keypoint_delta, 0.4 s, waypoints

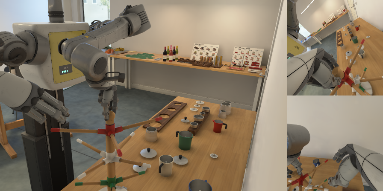R -219 235 513, 35 77 53, 83 1 -56, 58, tips 13 14 134, 26 88 136, 7 88 135, -11 43 71. L -111 330 720, -1 100 0, -14 -1 -99, 31, tips 15 -26 134, 26 -73 135, 7 -73 134, -11 -46 60. Base. Camera 727, 1 34 94, 100 -2 0

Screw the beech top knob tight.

R498500500497499503505499498t500500500i500500500m500500500r500500499 L496500501532499501470499500t500501500i500499500m500499500r500500500 B500500500
